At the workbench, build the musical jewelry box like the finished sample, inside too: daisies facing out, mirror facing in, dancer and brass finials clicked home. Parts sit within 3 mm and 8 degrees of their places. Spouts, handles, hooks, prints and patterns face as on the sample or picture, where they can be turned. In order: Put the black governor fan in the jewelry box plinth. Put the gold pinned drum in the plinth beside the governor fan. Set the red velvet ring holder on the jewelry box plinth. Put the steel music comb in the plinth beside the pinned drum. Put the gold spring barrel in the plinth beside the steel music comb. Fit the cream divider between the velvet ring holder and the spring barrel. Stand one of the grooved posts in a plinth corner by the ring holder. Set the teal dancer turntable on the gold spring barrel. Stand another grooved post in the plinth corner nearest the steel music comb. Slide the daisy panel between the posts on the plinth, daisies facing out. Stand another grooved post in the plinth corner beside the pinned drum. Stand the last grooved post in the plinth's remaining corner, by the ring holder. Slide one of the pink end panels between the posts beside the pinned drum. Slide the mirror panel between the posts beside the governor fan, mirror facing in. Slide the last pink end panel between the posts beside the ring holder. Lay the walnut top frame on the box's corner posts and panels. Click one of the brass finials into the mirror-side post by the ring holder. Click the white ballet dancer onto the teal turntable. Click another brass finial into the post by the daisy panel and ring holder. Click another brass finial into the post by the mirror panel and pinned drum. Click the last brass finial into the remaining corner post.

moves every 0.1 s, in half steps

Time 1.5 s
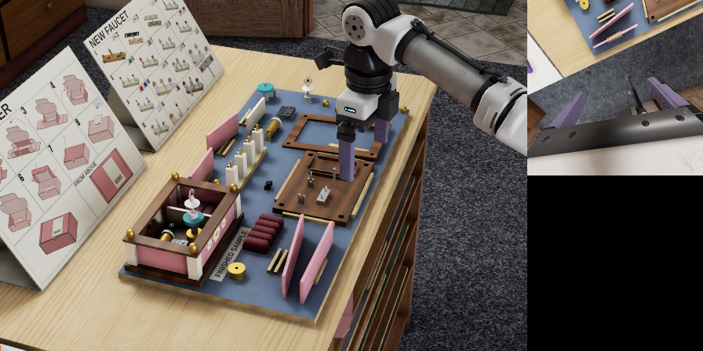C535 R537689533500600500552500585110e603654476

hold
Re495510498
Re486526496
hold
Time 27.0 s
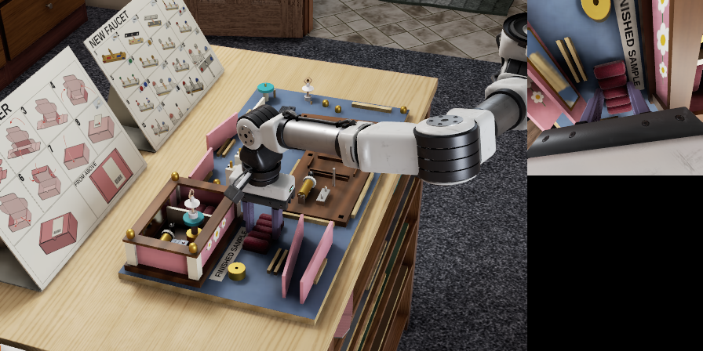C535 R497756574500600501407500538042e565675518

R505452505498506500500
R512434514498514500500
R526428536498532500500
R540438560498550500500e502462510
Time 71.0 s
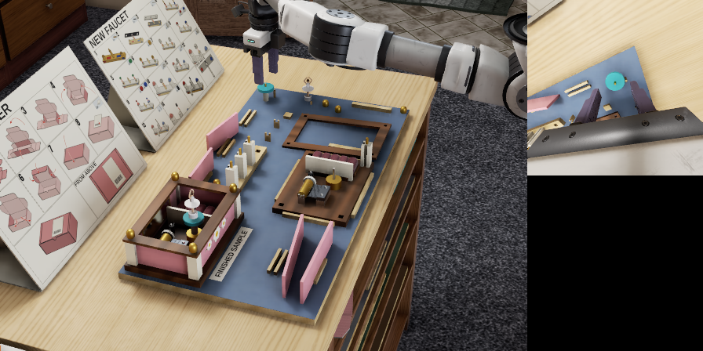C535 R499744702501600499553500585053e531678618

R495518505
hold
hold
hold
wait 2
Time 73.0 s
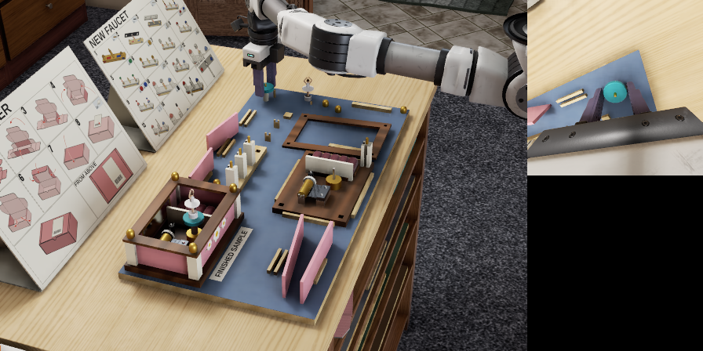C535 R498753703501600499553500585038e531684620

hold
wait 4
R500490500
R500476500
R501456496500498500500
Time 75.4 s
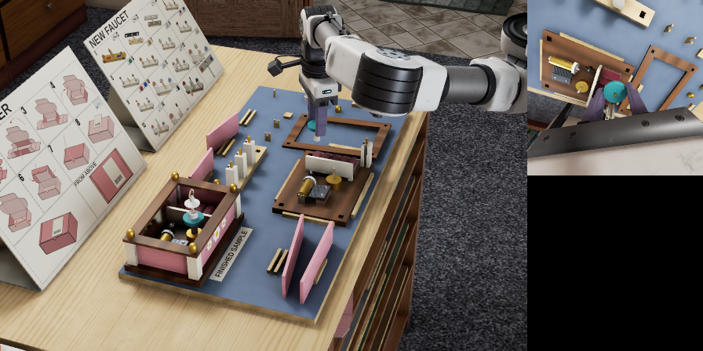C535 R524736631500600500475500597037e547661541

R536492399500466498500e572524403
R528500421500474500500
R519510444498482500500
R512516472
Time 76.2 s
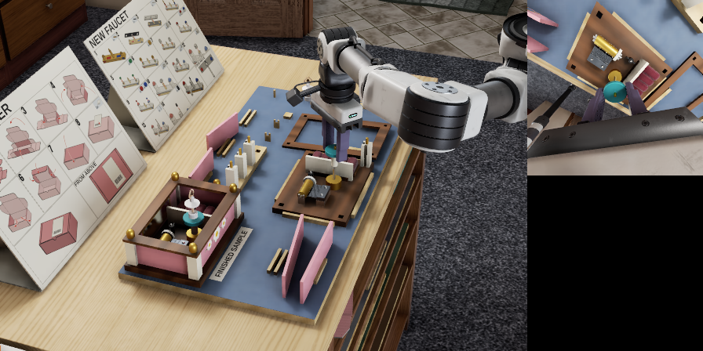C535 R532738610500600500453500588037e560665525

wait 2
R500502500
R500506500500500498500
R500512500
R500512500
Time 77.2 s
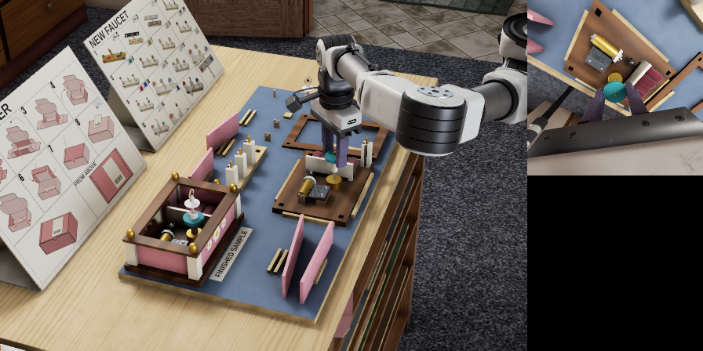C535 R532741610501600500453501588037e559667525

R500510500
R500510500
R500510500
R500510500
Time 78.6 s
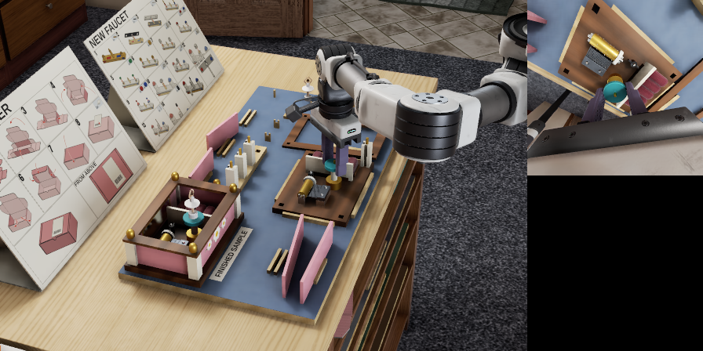C535 R532746610501600500453501588037e558670525

hold
hold
hold
hold
R500494500
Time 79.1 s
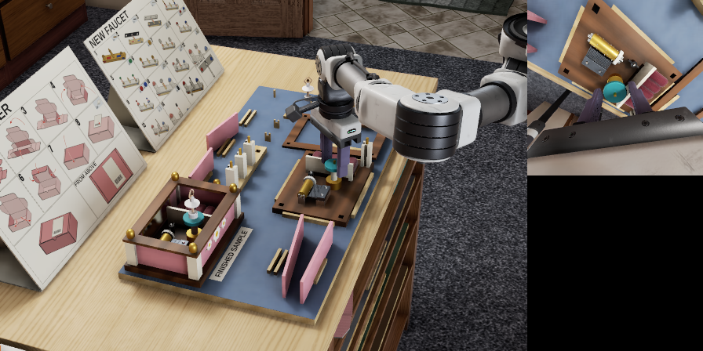C535 R532746610501600500453501588046e558670525

R500484500
R496468501500498500500e505478503
R488454502500496500487
R469458507500486500500
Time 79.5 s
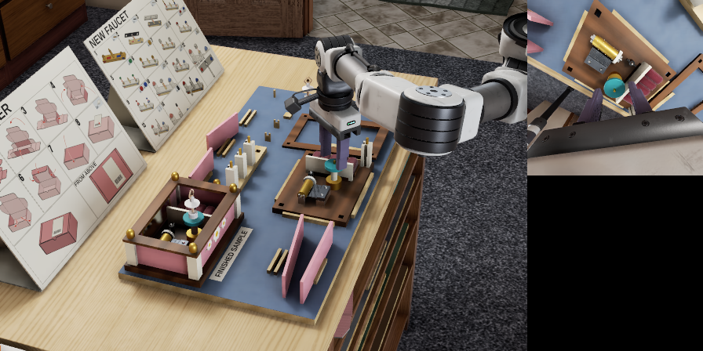C535 R532742610501600500452501588046e559666525

R445474513500476500500
R426488518500468500500
R418494519500464500500e466494538
R416494520500462500500
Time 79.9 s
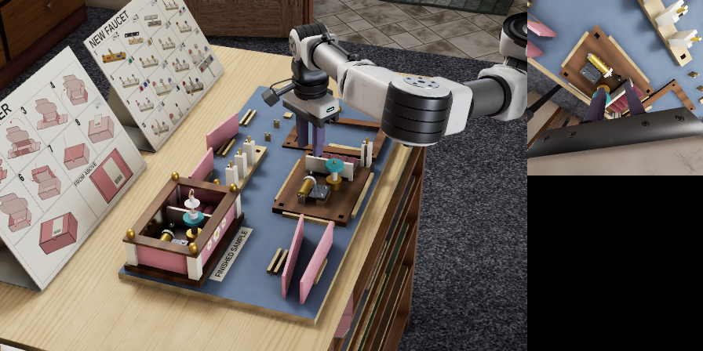C535 R520737612501600500438501579033e553665531

R414494520500462500500
R414494520500462500500
R414494520500464502500e465500546
R416494520500464502500e467498548
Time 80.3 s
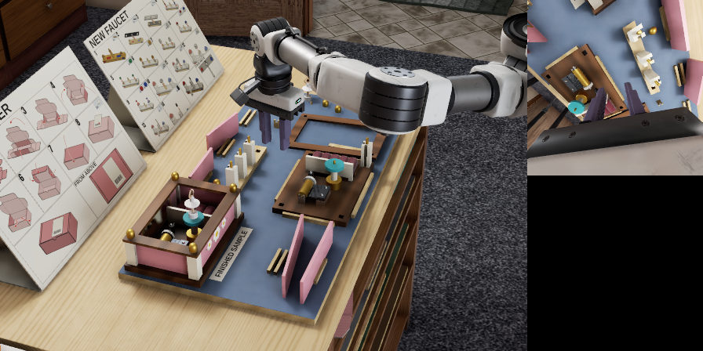C535 R501735617502600500418501557033e546666540

R416494520500464502500
R430502515500468500500
R447510513500476500500
R471516507
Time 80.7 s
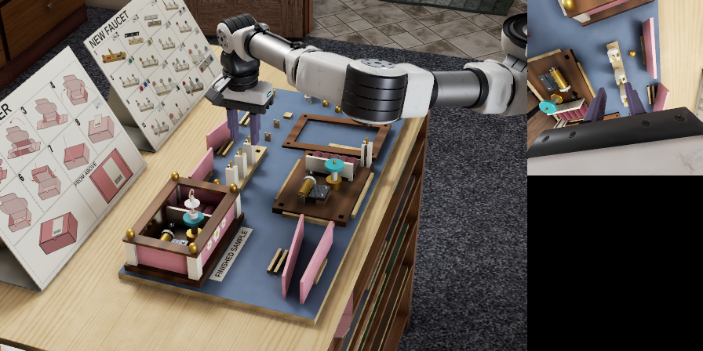C535 R487735620502600500408502538033e540667548

R486516504500494502500
R496512501
hold
hold
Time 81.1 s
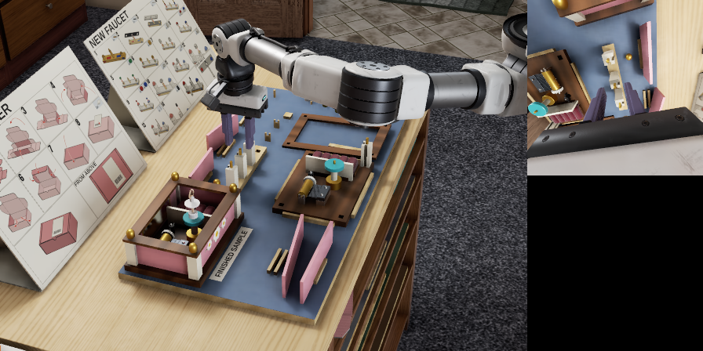C535 R485738621501600500407501535033e539669549

hold
hold
R500506500
R500512500498500500500
R502524500
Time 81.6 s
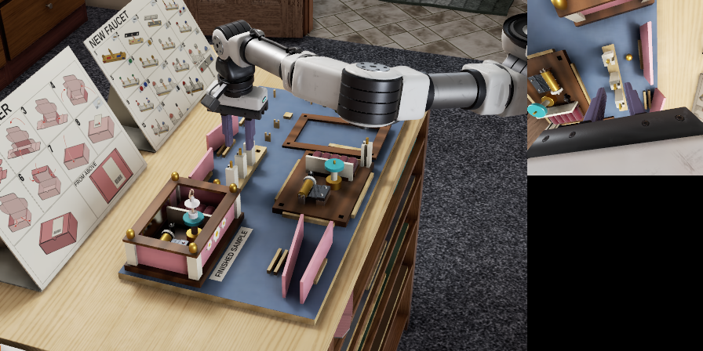C535 R485739621501600500407501536033e539669549

R502534500e496508503
R500542500
R500542500
R500538500
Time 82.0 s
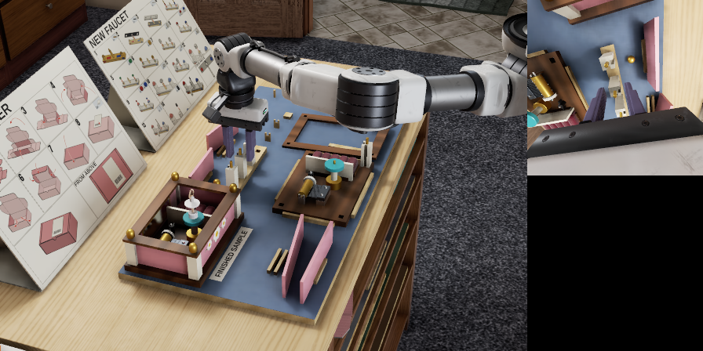C535 R485745621501600499407501536033e538672549

R500530500
R500518500500500502500
R500512500
hold
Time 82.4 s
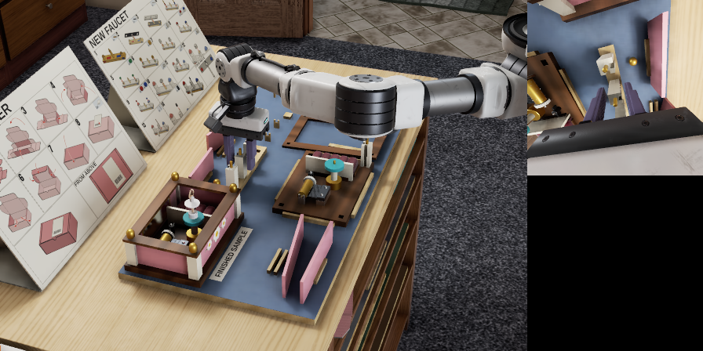C535 R485751621500600500407500536033e538675549

hold
hold
R500500500500500500477
hold
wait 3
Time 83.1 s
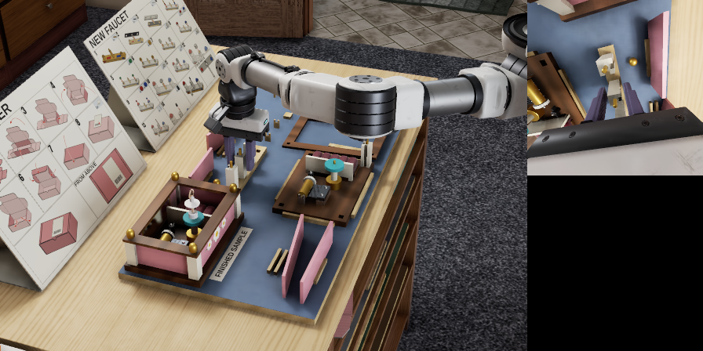C535 R485751621500600500407500536023e538675549

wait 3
R500500500500500500492
hold
hold
R500490500
R502476498
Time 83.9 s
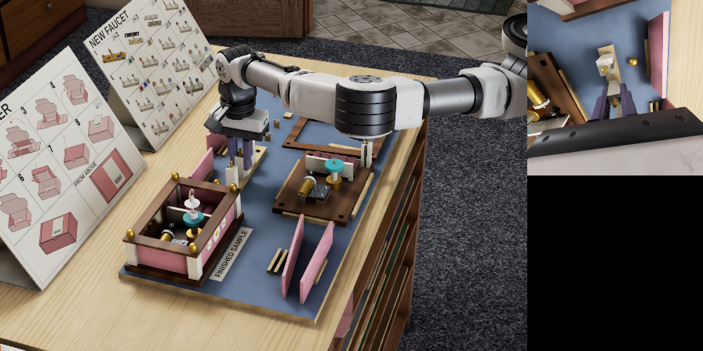C535 R485751621500600500407500536018e538675549

R507458493
R520446485e519462481
R544452469
R567470451
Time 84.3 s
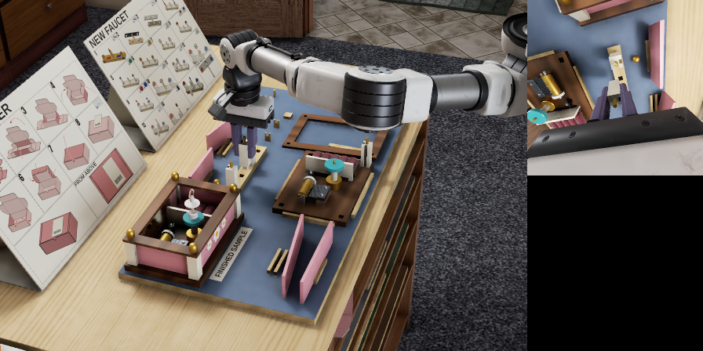C535 R488743619500600500407500536018e542668545

R585484436e563476423
R594488428e574474419
R599490425e582476420
R601492425e589480423
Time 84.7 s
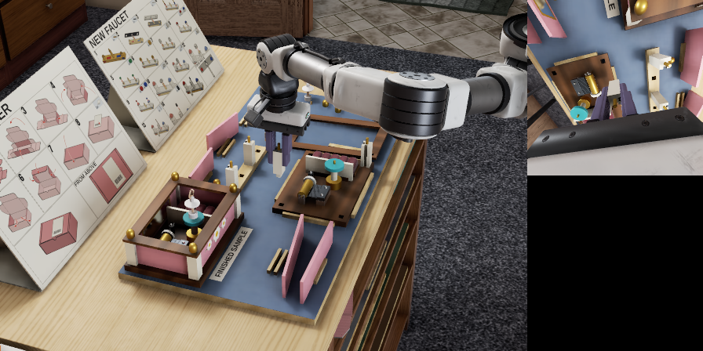C535 R507739604500600500407500536018e556664529

R600490427e594482428
R598492428e601484433
R591504433e596492442
R578520443e583502452
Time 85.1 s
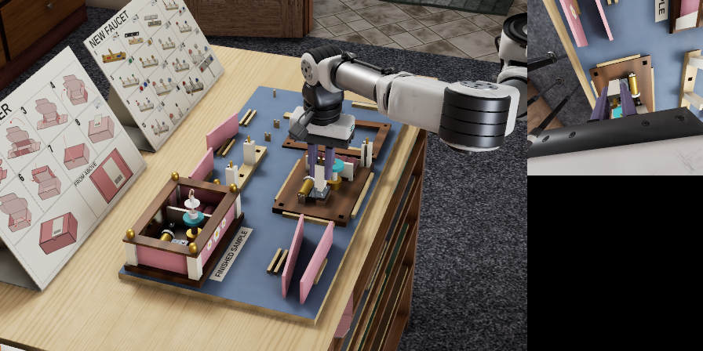C535 R526738590500600500406500535018e575661516

R551534463e550514470
R527542479e522518484
R511536492e503516493
R504524497e496512499
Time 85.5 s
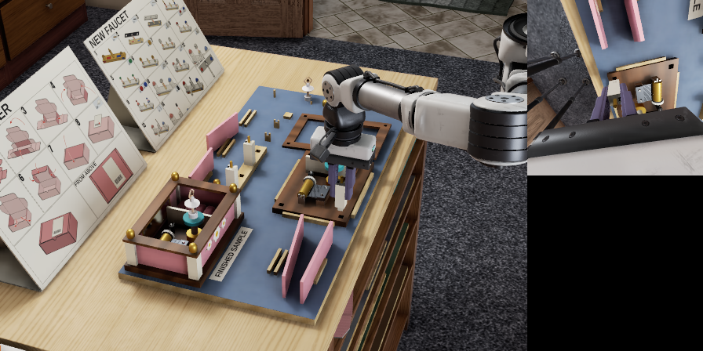C535 R534745585500600500407501535018e582663511

Re498504498
R500504500
hold
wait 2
R500502500
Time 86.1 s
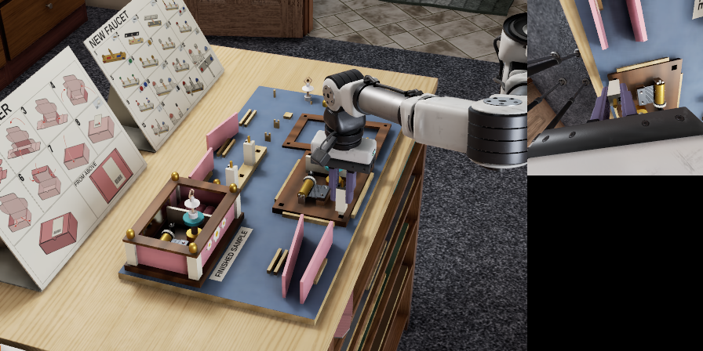C535 R534746584500600500407501535018e581664511

R500508500
R500512500502500500500
R500512500
R500512498
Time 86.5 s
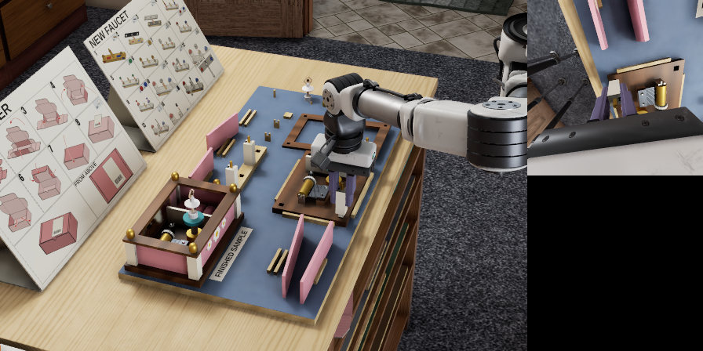C535 R534748584501600500407500535018e581665511

R500512500
R500514500
R500514500
R500516500
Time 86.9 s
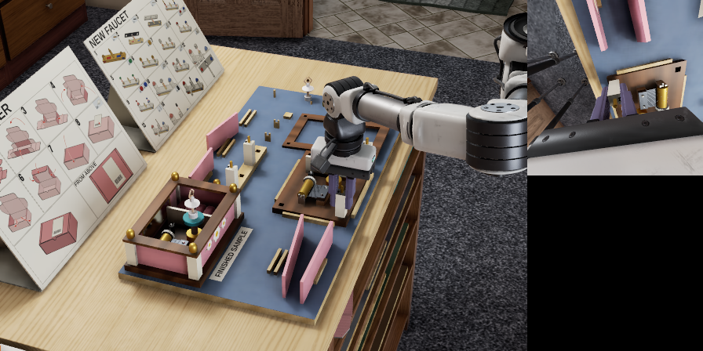C535 R534750584500600500407500536018e581666511

R500518500
R500520500
R500522500
R500522500
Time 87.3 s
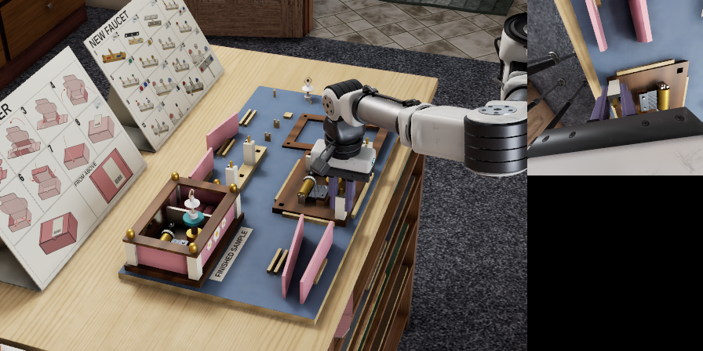C535 R534751584500600500407500536018e580667511

R498502500500500500500
R500502500
hold
hold
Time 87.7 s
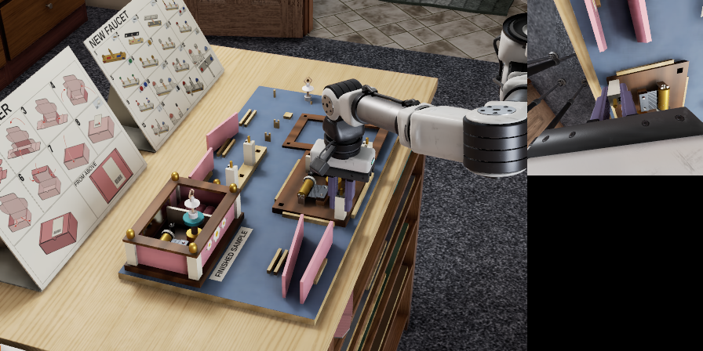C535 R534751584500600500407500536018e580667511

hold
hold
R500500500500500500500
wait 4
R500500500500500500510
R500500500500500500508
hold
hold
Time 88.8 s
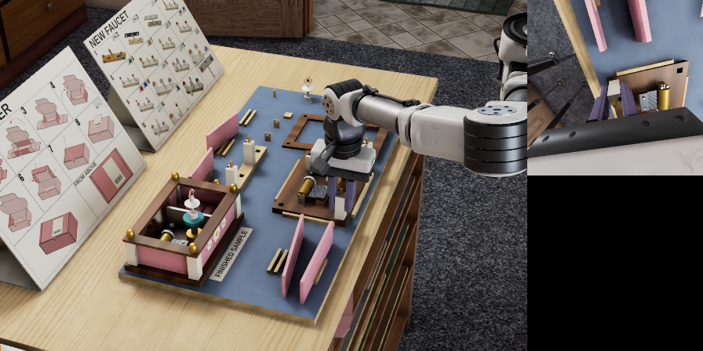C535 R534751584500600500407500536027e580667511

hold
hold
R500494500
R502484500500500498500
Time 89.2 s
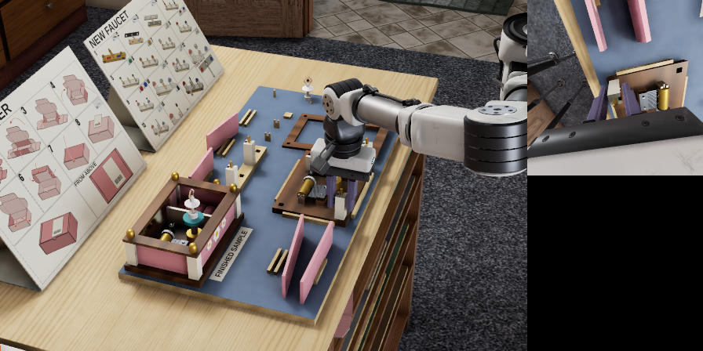C535 R534750584500600500407500536026e581667511

R502466500
R500444500
R497436492
R493444479
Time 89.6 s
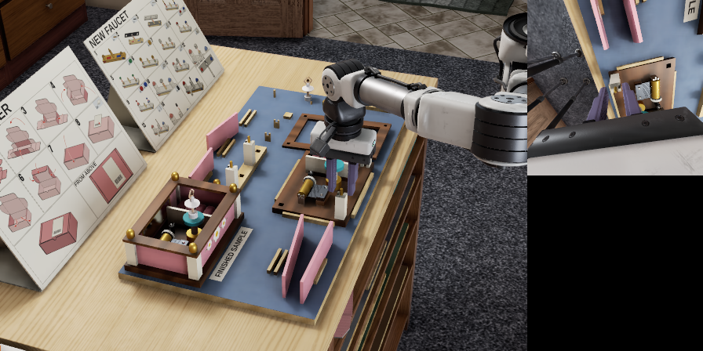C535 R534741584501600500407501536026e583663511

R485470456500500500494e537488490
R475494431e542504483
R467512410502498498500e544516481
R463518399e543522479
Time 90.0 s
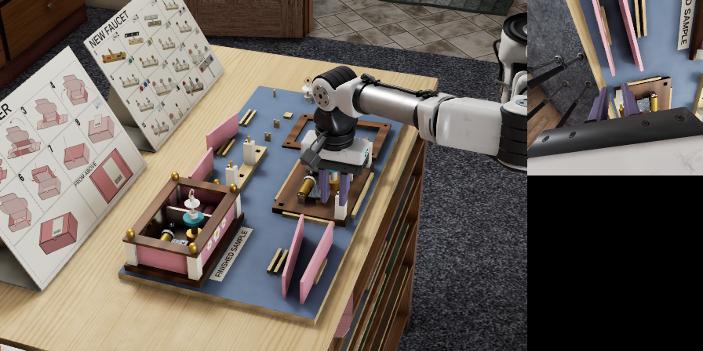C535 R529738572501600500407501536023e591663508

R467522408
R473524431
R483526458
R491522481
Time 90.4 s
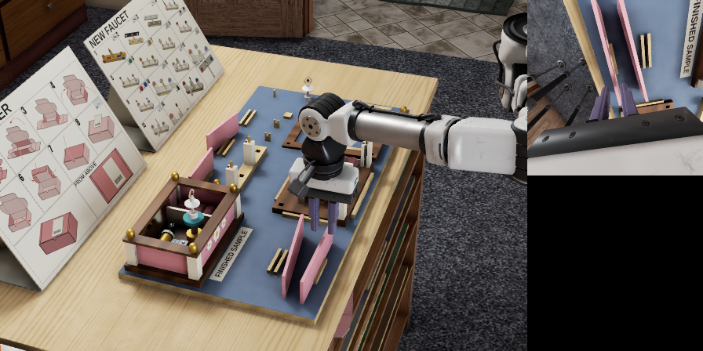C535 R523743557502600501406501535020e596668506

R497514494
R500506500
hold
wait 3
R500504500
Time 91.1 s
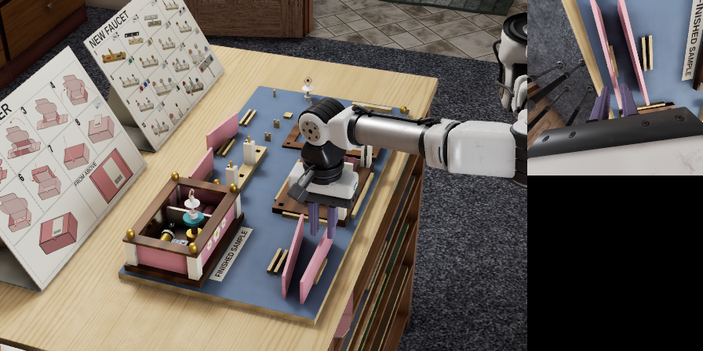C535 R523744557502600501406501535020e595669505

R500512498498500502500
R500524498
R500530500
R500530502
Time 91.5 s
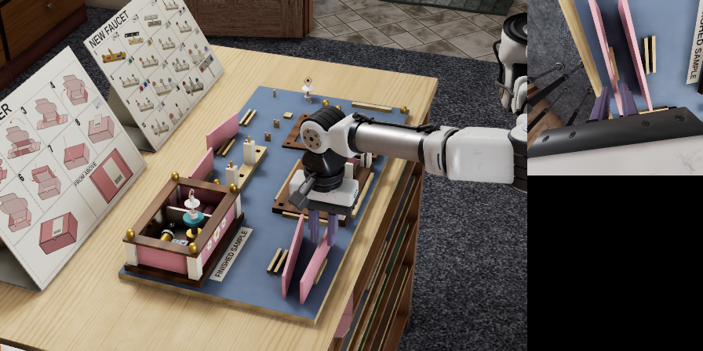C535 R523748556501600500406501535020e595671505

R500526502e498506498
R500520500
R500512500
hold
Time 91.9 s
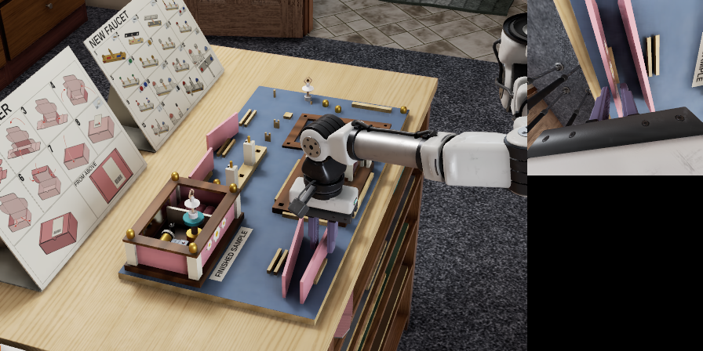C535 R523753557501600500406501535020e594672505

hold
hold
R500500500500500500480
hold
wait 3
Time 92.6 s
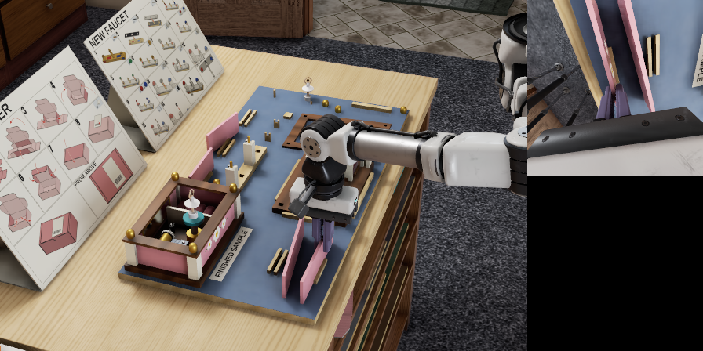C535 R523753557501600500406501535005e594672505

hold
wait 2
R500490500
R500474500500502500500
R502448502500508500500
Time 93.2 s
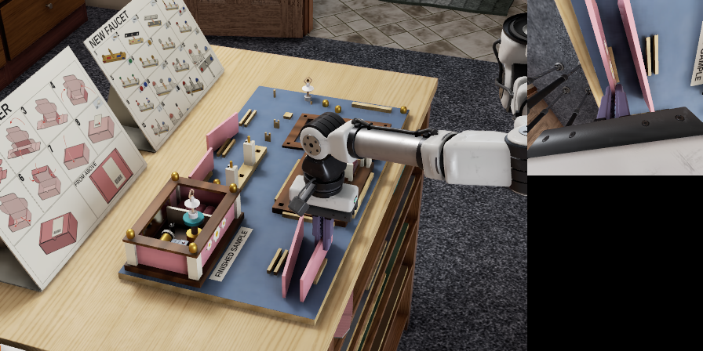C535 R523752557501600500406501535004e595671505

R503430508500520500500
R507426519500542500500
R511434529500564500500e503474506
R514454536500576500500e495486505
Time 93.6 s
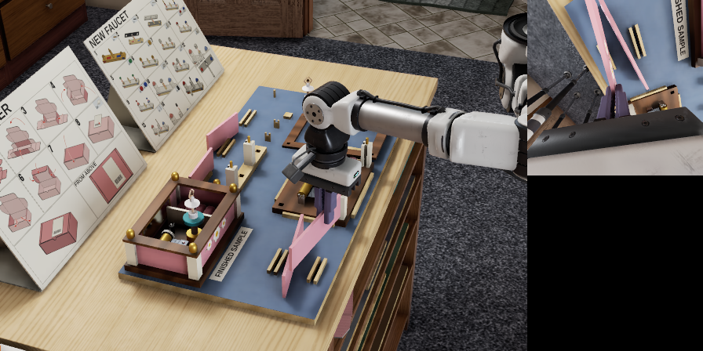C535 R525737560500600500419500559004e596666506

R514470536500578498500e488496504
R514482538500578498500e484506503
R512486537500580500500e486512500
R512486537502580500500e484514501
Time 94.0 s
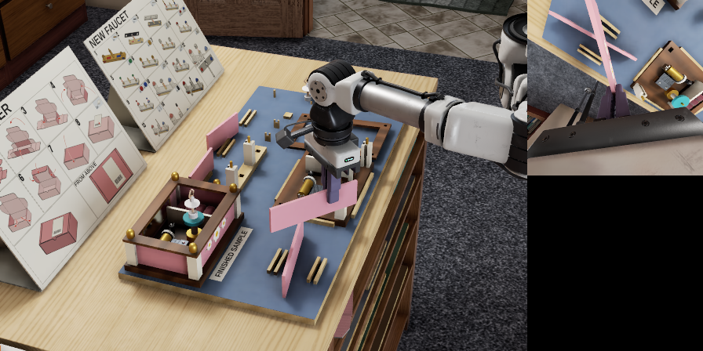C535 R527732567501600500461501592004e594666506

R514488536502580500500e482512503
R514488536500578500500
R514488536500580500500
R512486537500580500500
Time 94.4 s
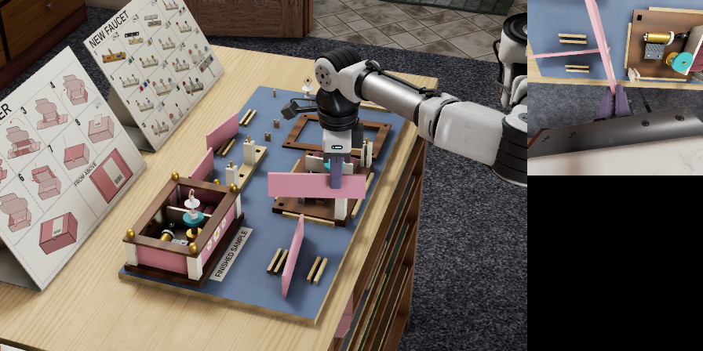C535 R530730574501600500515500599004e590669507

R512486537500580500500e475510506
R514486536500578500500e475506508
R514488536500578500500e473510508
R514488536502578500500e471514511
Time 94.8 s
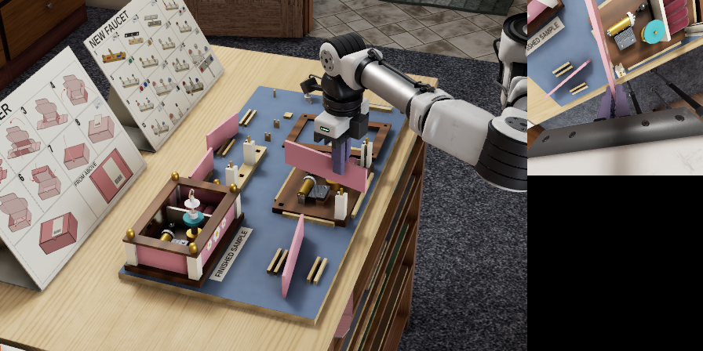C535 R533727582501600500564500577004e585671508

R514488536500580500500e471514509
R514486536500580500500e469512511
R512488537500580500500e466514514
R512490537500580500500e466514514
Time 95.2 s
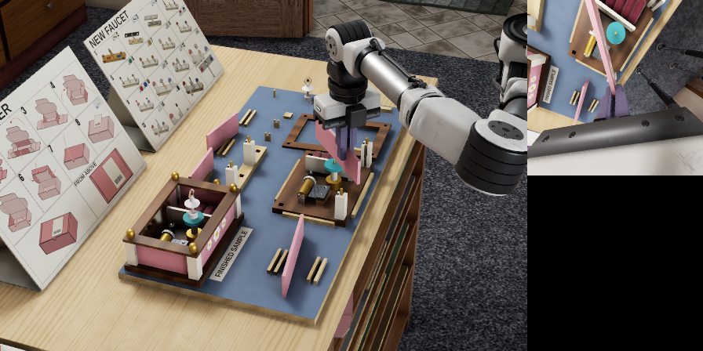C535 R535724589501600499595500531004e579674510

R514496536500578500500e466518514
R514510536500578500500e464522516
R512530535502572498500e466532514
R508546525502554500500
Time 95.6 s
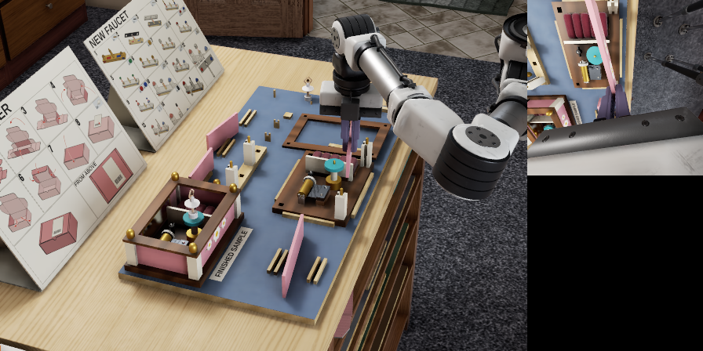C535 R538726596501600499598499479004e572678513

R506550515502532500500
R503540508500514500500
R500526502
R500512500
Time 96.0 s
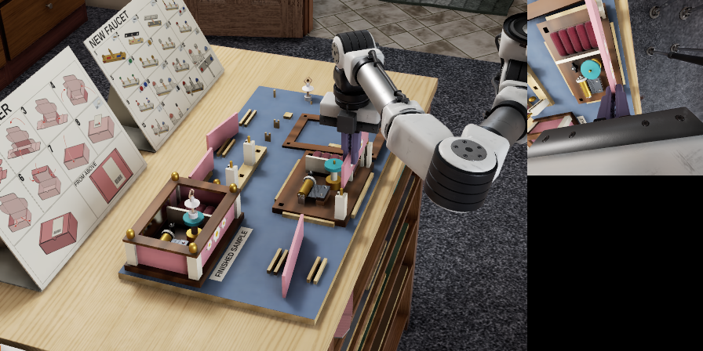C535 R539734598501600499593499464004e570684514

hold
hold
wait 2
R500502498
R500506500500500502500
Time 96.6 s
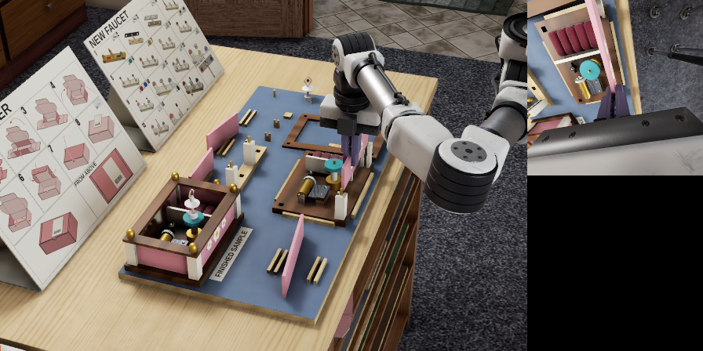C535 R539735598501600499593499465004e570684514

R500512500
R500512500
R500512500
R500512500
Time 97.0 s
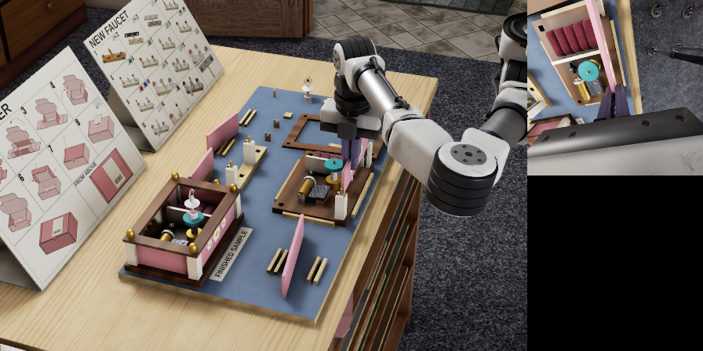C535 R539737598500600500593500464004e570685513

R500512500
R500512500
R500512500
R500512500
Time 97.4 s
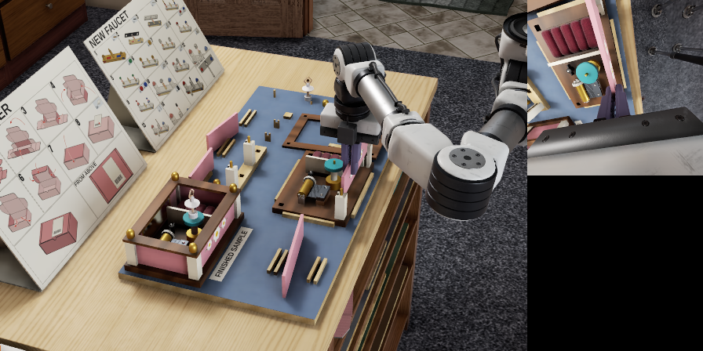C535 R539740598500600500593500464004e570687513

R500510500
R500510500
R500512500
R500512500
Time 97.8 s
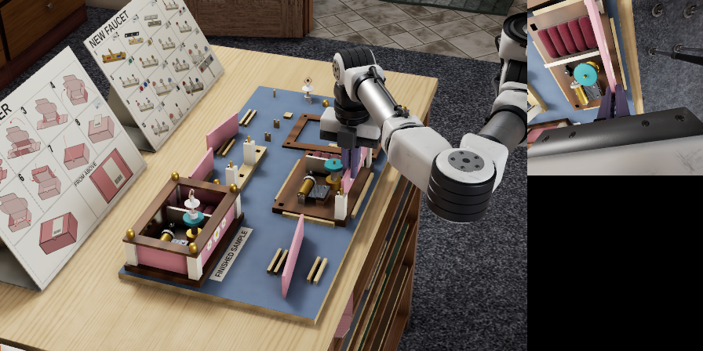C535 R539742598500600500593500464004e570688513

R500512500
R500510500
R500510500
R500512500
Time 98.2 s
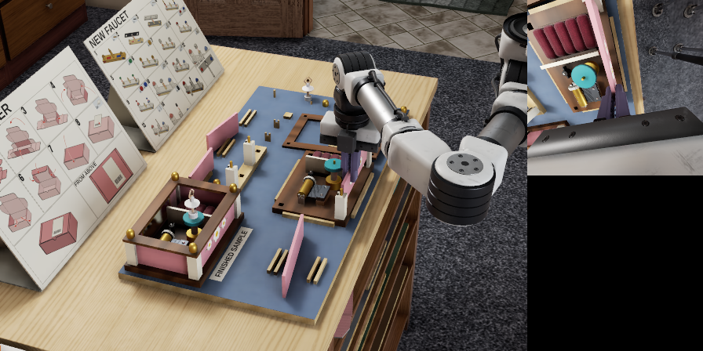C535 R539744598500600500593500464004e570689513

R500512500e500498500
R500512500
R500510500
R500512500
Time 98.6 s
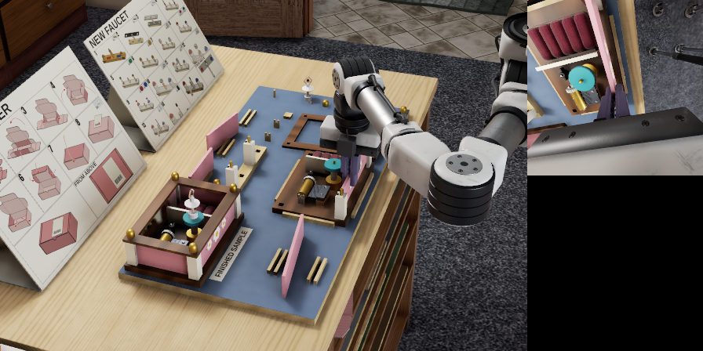C535 R539746598500600500593500464004e570690513

R500512500
R500512500
R500510500
R500508500
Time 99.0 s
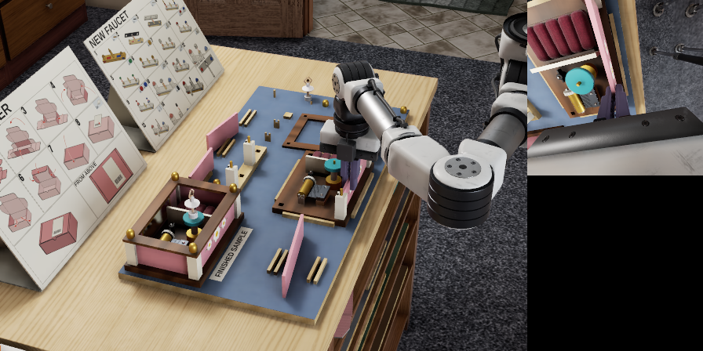C535 R539749598500600500593500464004e570691513

R500506500
hold
hold
R500502500500500500510
R500502500500500500508
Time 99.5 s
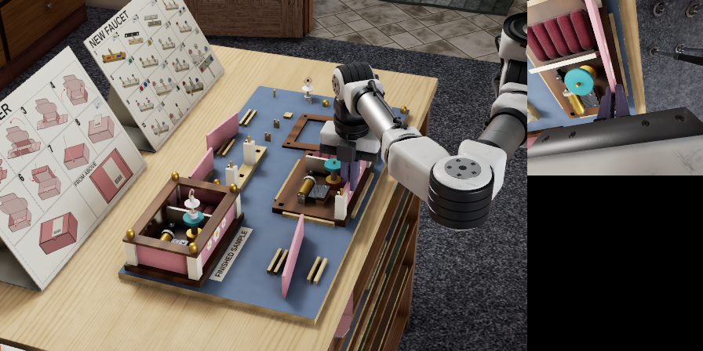C535 R539749598500600500593500465005e570691513

hold
hold
R500494500
R500484500
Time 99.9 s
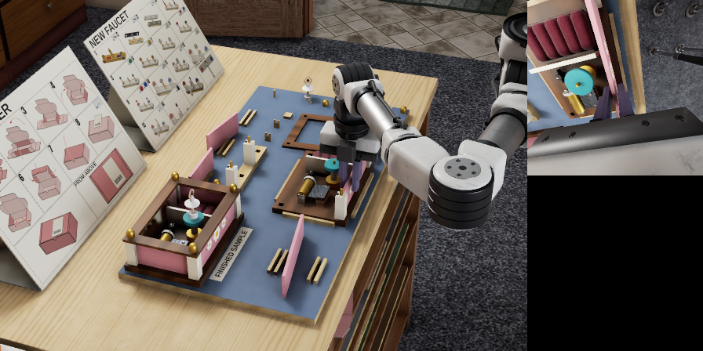C535 R539749598500600500593500464012e570691513

R498468502500500500521
R496448503500496500500
R483442511500484500500
R463454524500468500500e465466522
